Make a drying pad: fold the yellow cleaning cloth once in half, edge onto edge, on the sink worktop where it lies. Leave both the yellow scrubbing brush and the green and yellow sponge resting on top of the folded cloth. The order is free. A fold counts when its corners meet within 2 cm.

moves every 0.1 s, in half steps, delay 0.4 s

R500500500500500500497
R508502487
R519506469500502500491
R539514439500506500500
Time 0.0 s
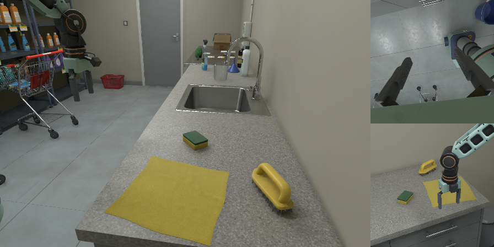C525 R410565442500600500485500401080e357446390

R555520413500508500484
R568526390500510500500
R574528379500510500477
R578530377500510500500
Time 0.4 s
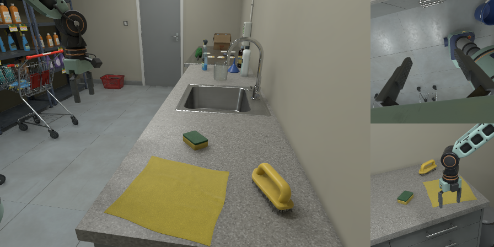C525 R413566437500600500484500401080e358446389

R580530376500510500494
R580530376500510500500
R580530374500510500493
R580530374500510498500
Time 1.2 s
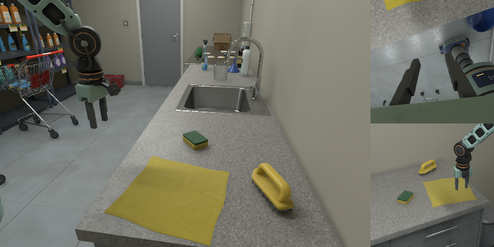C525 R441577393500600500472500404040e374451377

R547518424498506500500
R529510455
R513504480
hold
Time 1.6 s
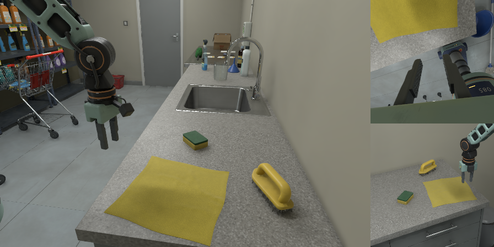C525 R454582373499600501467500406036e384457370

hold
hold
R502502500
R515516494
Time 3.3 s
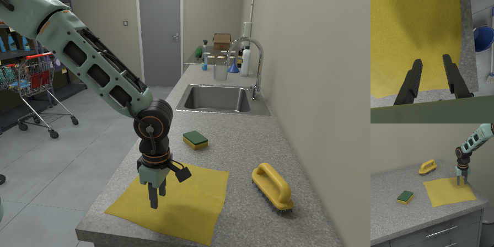C525 R484612360500600500467500406036e413490362

R502522498
R502510500
hold
hold
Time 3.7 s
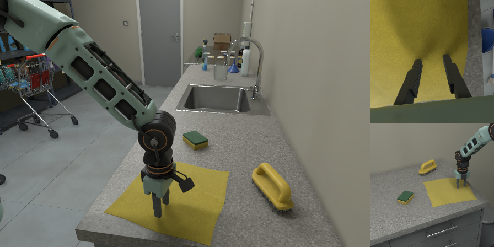C525 R485619359500600500466500406035e415495362

R498510502500500500492
R501510504500500500490
R501512506
R501514508
R501510508500500500490
R501512508500500500490
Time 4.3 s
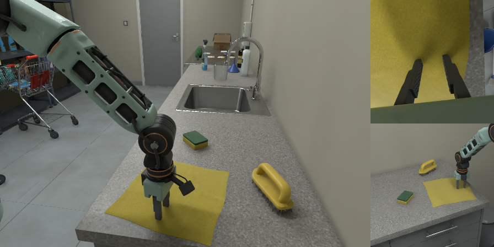C525 R485619359500600500466500406032e415495362

R501508506500500500495
R501508506500500500493
R501508506
R501508506
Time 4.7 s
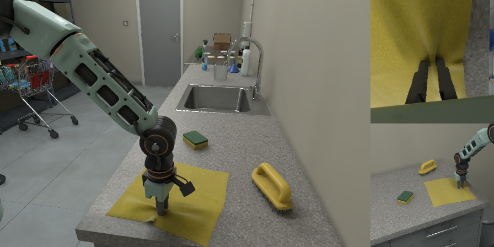C525 R486621360500600500466500406010e416497363

R501510506
R501512506
hold
R499512504
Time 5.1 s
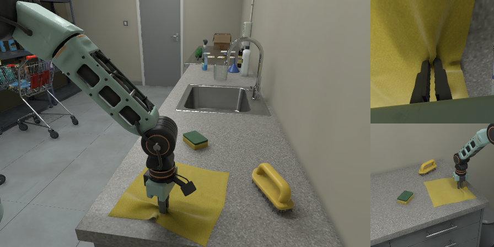C525 R486621361500600500466500406007e416497363

R497512505
hold
hold
R496512499500500502500
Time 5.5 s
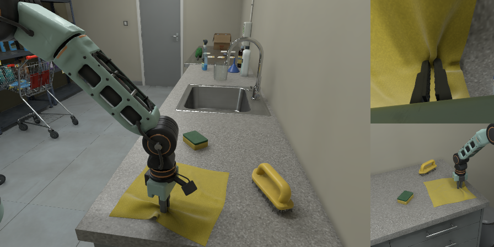C525 R487621361500600500466500406007e417498363

R498512498
R498512498
R497512496
R497508496
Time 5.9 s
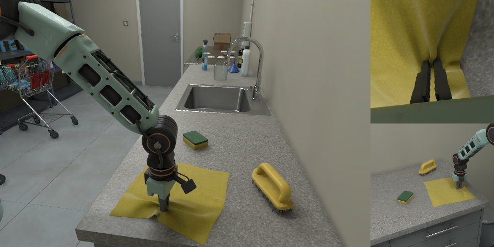C525 R486621362501600500467500406007e416497364

R501488508
R505464519
R514434538
R520418554
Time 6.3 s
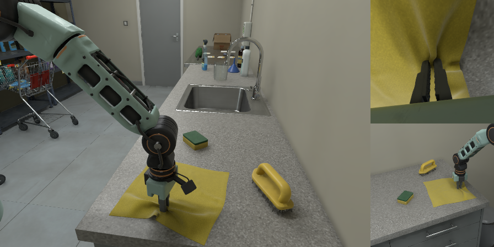C525 R486621362500600500466500406007e416498363

R527430573
R532456588
R533490598
R531520598
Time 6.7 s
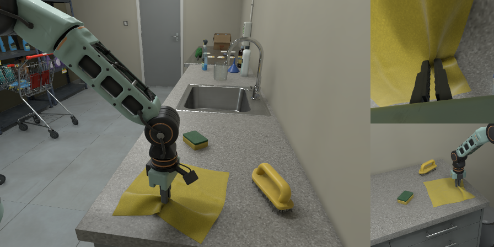C525 R489611369500600500467500406007e414494367

R527542583
R522550563
R515550544
R511544529
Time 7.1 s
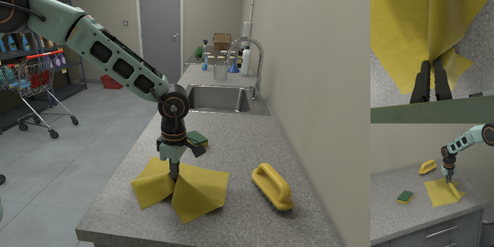C525 R494610385500600500467500406007e415497375

R505530517
hold
R500502502
hold
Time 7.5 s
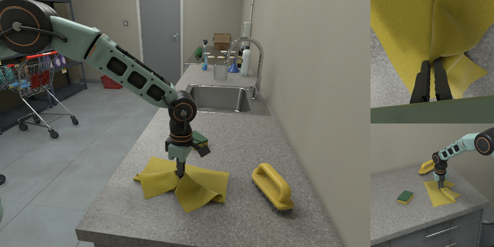C525 R497618393499600500467500406007e418507381

hold
hold
hold
R498498498
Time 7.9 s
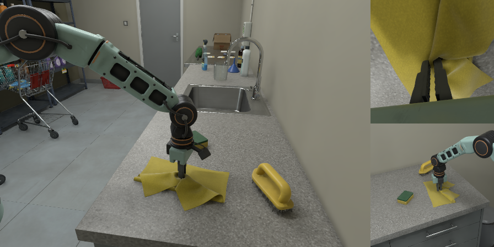C525 R498619394500600500467500406007e418509381

hold
R495496497
R496498499
hold
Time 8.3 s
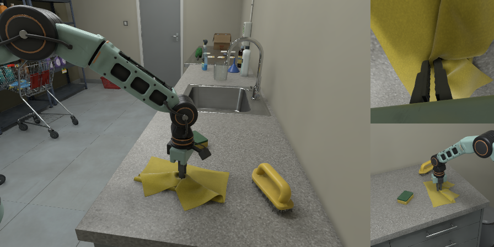C525 R498619393500600500467500406007e419509381

hold
hold
hold
R498494502500500500510
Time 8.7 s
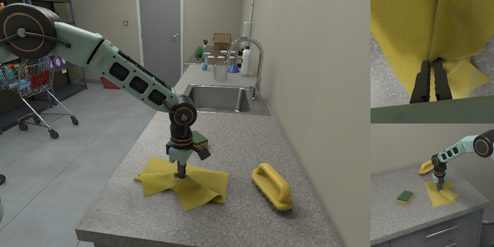C525 R497619393500600500466500406007e418508381

R497490505500500500521
R498486502
R501490496
R503488495
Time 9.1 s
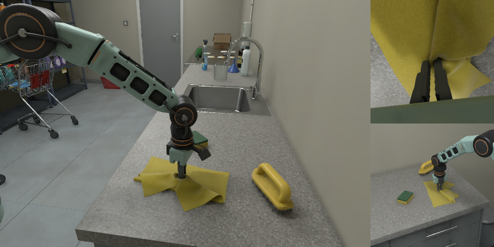C525 R497619393500600500467500406007e418508381

R502484498
R503466504
R495442509500500500511
R472416514
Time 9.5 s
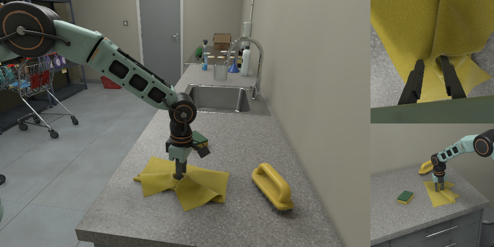C525 R497617393500600500466500406028e418507381

R442402515500500500529
R407402512
R382410508500500500540
R369422506500500500538
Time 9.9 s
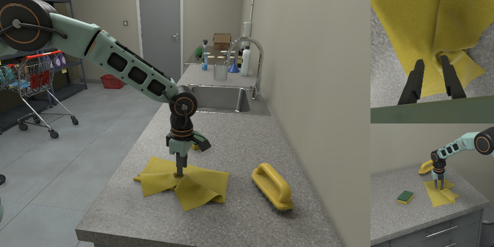C525 R495607395500600500466500406028e416501381

R373430505500500500520
R395444504
R423460502
R458478500
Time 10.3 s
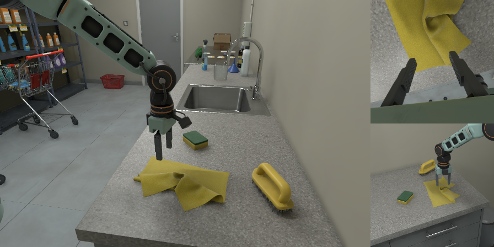C525 R475591396501600500466500406078e402477382

hold
hold
hold
hold
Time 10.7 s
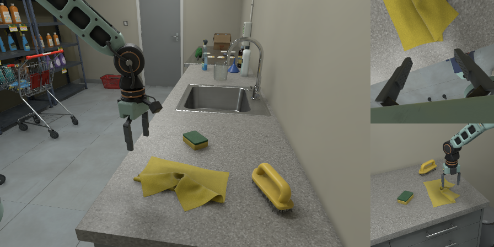C525 R463585396501600500466501406080e391465381

hold
hold
hold
R502500502
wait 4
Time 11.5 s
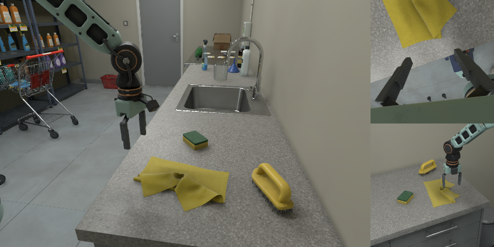C525 R463584397500600500466500406080e391465381

R504516489500488500492
R512538474500474500475
R521566454500454500500
R529586441500440500463
R532600434500432500500
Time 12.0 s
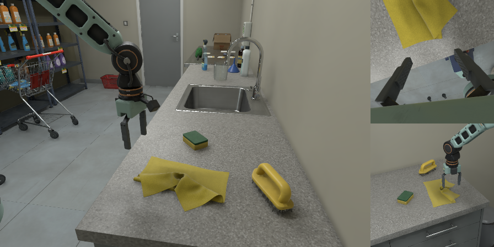C525 R463585397500600500466500406080e391465381

R533600436500432500493
R526588447500444500500
R517572465500458500500
R509556480
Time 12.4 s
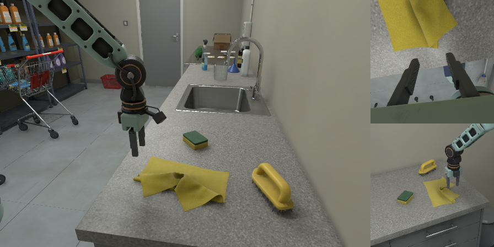C525 R468599388500600500499500400039e400473374

R504550489
R503544493500498498500
R501540496500500498495
R500528500
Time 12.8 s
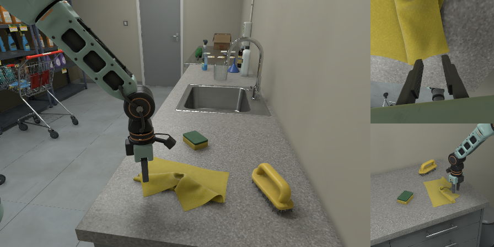C525 R471613380499600500527500404032e408483368

R498516502500500500490
R496512503
R497514505500500502490
R498510502500500500490
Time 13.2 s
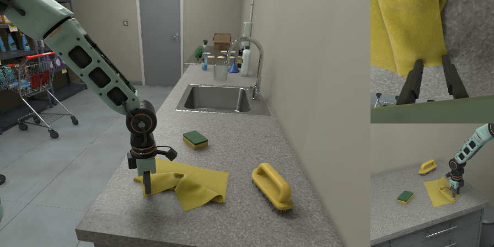C525 R472619380500600500528500404031e411488368

R498510502
R498506502
R497508505498500500496
R497510505
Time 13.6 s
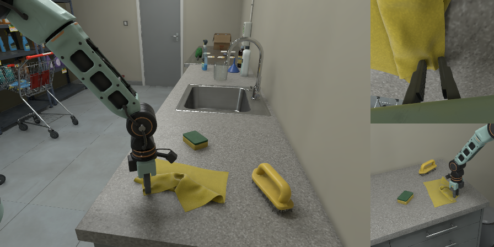C525 R472621380500600501529501404011e412489368

R499506504498500500495
R499508504
R497508505
hold
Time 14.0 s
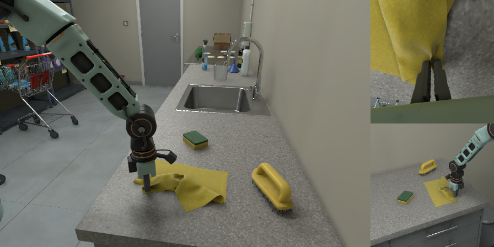C525 R472621381500600500529500404003e412489369

hold
hold
R495486517500508502500
R493460531500518502500
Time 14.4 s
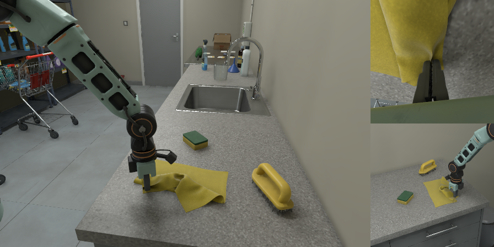C525 R472622381500600500529500404002e412489369

R493428548500528500500
R491410558500538500500
R491418574500550500500
R489442589500558500500
R488492593500558500500
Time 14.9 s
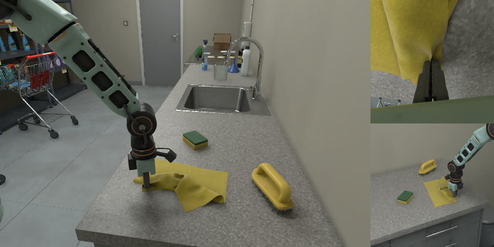C525 R471616385500600500520500402002e409485372

R487536587500552500500
R491560570500540500500
R494560556500528500500
R494552541500518500500
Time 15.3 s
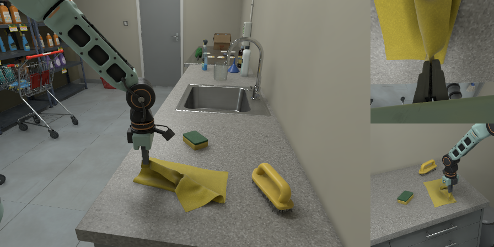C525 R469605397500600500493500400002e403479383

R495544531500510500500
R497530521
hold
R498502502502502498500
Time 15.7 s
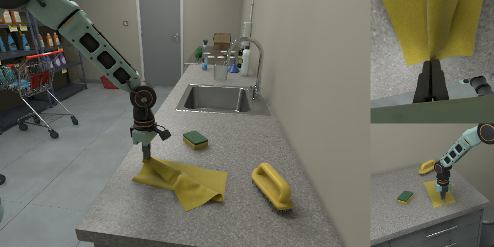C525 R468614409500600500470500405002e405487393

hold
hold
R500498500500500500500
R500498500500500500515
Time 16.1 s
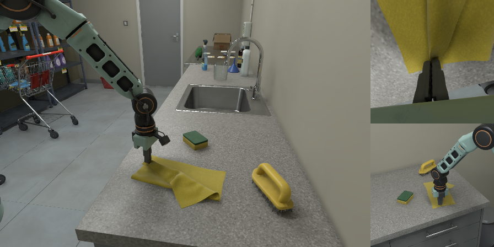C525 R467619413500600500467500406002e406490395

R500494500
R500492500500500500526
R500488500
R500488500
R500488500
